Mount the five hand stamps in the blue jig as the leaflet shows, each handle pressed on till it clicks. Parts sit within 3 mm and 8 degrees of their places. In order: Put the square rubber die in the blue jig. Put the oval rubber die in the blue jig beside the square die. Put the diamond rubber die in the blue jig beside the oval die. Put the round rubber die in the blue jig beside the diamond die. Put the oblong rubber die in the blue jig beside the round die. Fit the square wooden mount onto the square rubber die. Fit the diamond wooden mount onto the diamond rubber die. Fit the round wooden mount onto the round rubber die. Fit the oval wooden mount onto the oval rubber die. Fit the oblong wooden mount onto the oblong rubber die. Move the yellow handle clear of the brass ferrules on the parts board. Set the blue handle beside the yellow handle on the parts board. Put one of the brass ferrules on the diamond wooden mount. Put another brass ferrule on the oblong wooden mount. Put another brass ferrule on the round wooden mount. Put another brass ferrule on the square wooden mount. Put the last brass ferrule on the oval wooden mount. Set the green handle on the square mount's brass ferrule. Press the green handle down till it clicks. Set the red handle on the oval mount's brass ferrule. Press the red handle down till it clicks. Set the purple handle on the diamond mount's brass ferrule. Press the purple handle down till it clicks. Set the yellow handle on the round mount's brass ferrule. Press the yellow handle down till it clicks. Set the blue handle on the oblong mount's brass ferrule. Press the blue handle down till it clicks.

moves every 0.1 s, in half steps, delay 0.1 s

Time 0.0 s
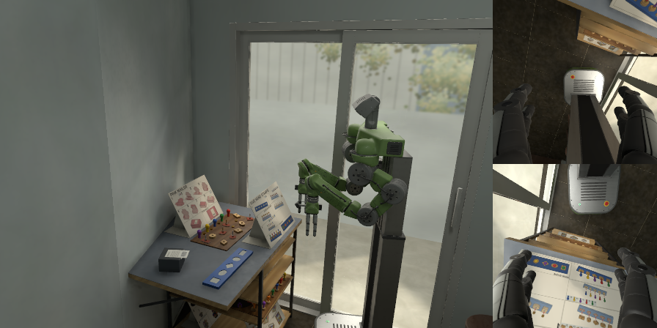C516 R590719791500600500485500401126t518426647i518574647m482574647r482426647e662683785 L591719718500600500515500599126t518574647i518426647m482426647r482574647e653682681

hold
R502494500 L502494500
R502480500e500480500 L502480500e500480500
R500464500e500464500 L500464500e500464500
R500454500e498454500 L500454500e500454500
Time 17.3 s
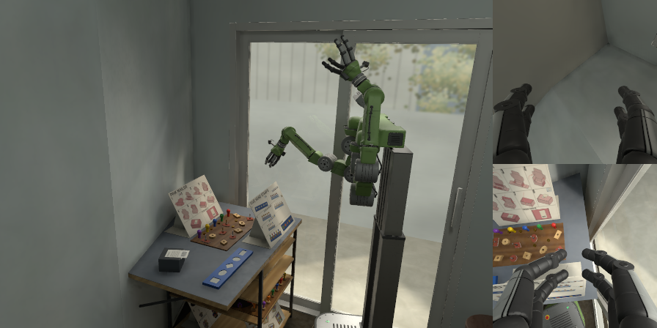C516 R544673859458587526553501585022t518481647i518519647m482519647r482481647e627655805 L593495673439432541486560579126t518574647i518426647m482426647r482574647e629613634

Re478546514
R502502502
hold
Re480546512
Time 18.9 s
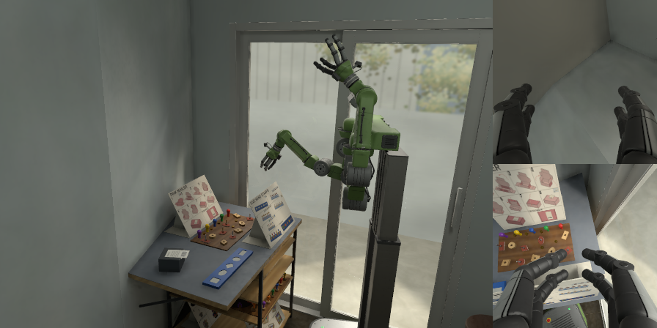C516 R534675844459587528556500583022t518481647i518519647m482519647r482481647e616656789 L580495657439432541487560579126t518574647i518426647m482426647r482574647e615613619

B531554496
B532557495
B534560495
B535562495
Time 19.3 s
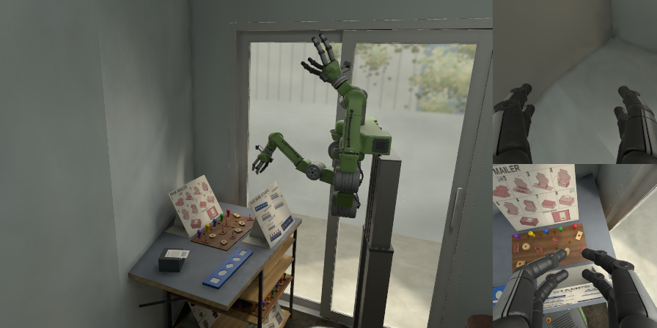C516 R519675826459587528557500582022t518481647i518519647m482519647r482481647e600656769 L563495639440432542488560579126t518574647i518426647m482426647r482574647e597613599

B536563495
B535563494
B535563494
B535562494
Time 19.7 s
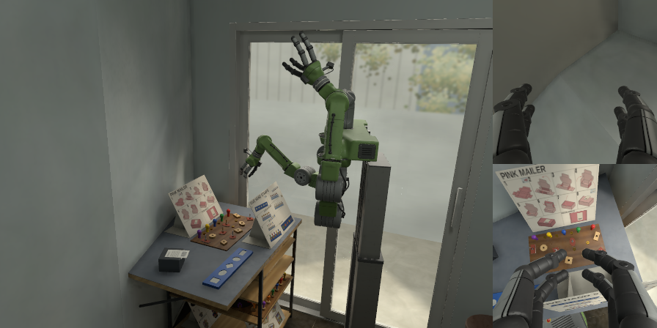C516 R501675803460587529558500581022t518481647i518519647m482519647r482481647e582656746 L542495615441432543489560579126t518574647i518426647m482426647r482574647e576613576

B534560495
B532558495
R503500503 L505498505 B531555495
B529551496
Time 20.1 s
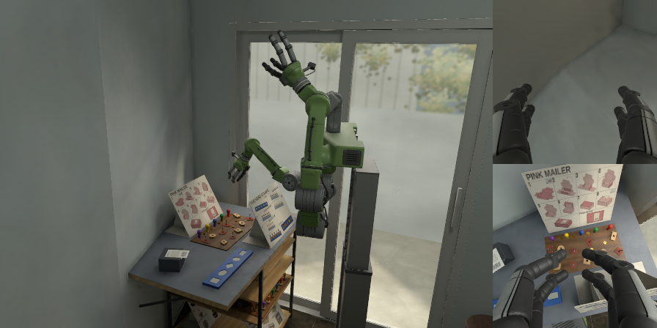C516 R484675782460587530560500580022t518481647i518519647m482519647r482481647e564656724 L522495594441432544490560580126t518574647i518426647m482426647r482574647e556613554

B527547497
B523542497
B520536496
R505500505500500502500 B517530497
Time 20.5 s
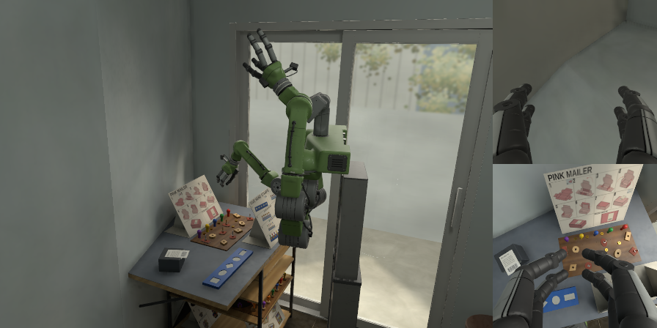C516 R470674766461587530561500580022t518481647i518519647m482519647r482481647e549656707 L505495577442432545491560580126t518574647i518426647m482426647r482574647e539613537

B514524498
R505500505 B510518499
B506511499
B503505499
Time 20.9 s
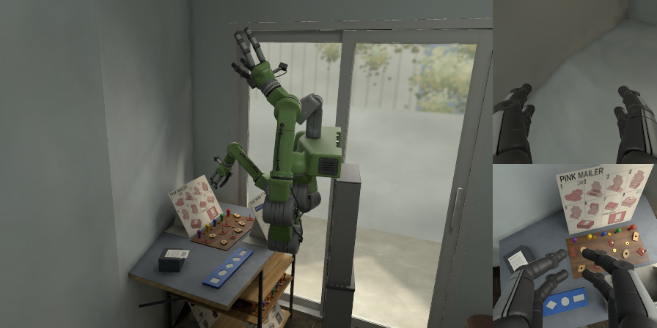C516 R463674758461587531561500579022t518481647i518519647m482519647r482481647e542657698 L497495568442432545492560580126t518574647i518426647m482426647r482574647e530613528

B505501498
B511499495
B520498491
B529497487
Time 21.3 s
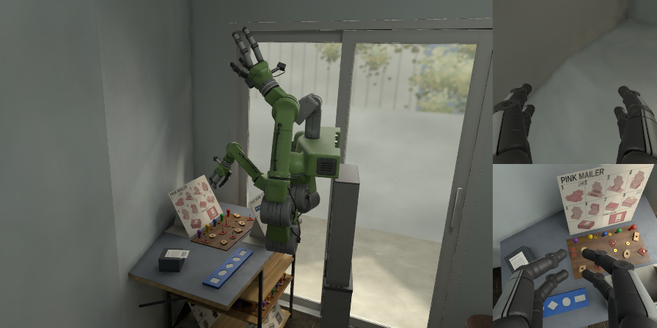C516 R462674758460586531562500579022t518481647i518519647m482519647r482481647e539657697 L496494569443432546492560580126t518574647i518426647m482426647r482574647e527613528

B537496484
B543496482
B548495479
B552495477
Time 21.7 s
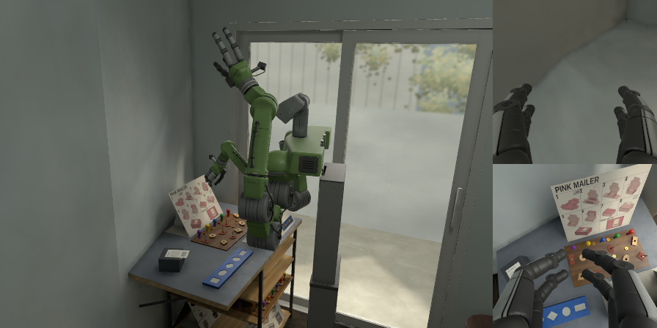C516 R454674768462586533565500576022t518481647i518519647m482519647r482481647e529657704 L478495577445432548496560580126t518574647i518426647m482426647r482574647e508613535

B555494476
B556494475
B557494475
B556494475
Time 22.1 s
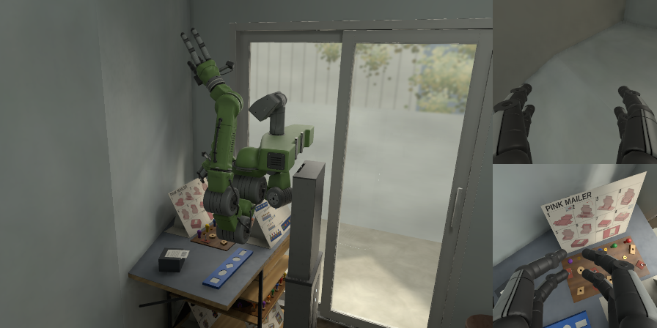C516 R442674784464587535570500571022t518481647i518519647m482519647r482481647e513657715 L453495592448432552502560580126t518574647i518426647m482426647r482574647e480613548

B553494477
B550495478
B545496480
B539496483
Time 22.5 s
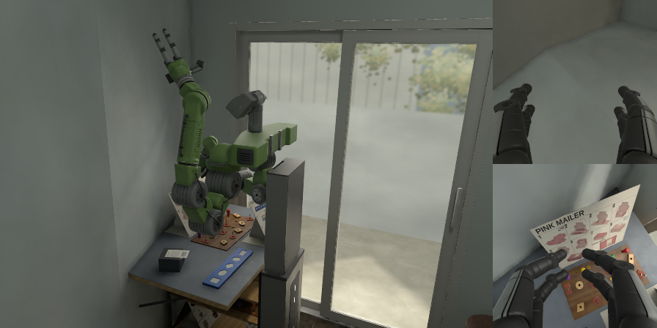C516 R431675801467587538575500566022t518481647i518519647m482519647r482481647e498657727 L428495609452432555507560580126t518574647i518426647m482426647r482574647e454613562

B532497486
B524498489
B516499493
B508499497
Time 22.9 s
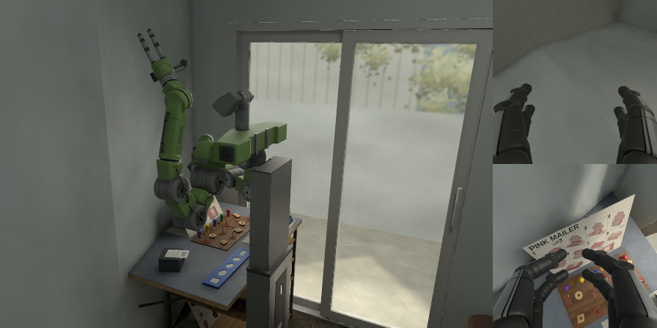C516 R426675812469587539578500562022t518481647i518519647m482519647r482481647e489657734 L415495621454432557511560579126t518574647i518426647m482426647r482574647e438613572

hold
hold
hold
hold
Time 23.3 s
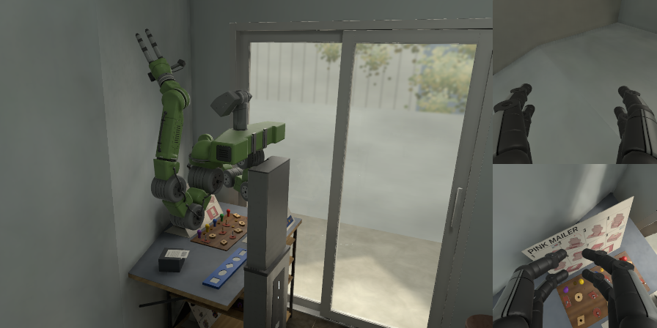C516 R426674813469587539578500562022t518481647i518519647m482519647r482481647e488657736 L414495621455432558511560579126t518574647i518426647m482426647r482574647e436613573

hold
hold
hold
hold
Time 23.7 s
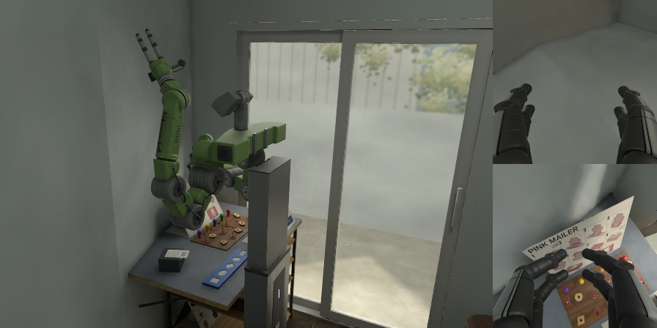C516 R425675813469587539578500562022t518481647i518519647m482519647r482481647e487657736 L413495622455432558511560579126t518574647i518426647m482426647r482574647e435613574

hold
hold
R506506503500486500500e504508507
R509516509499468498500
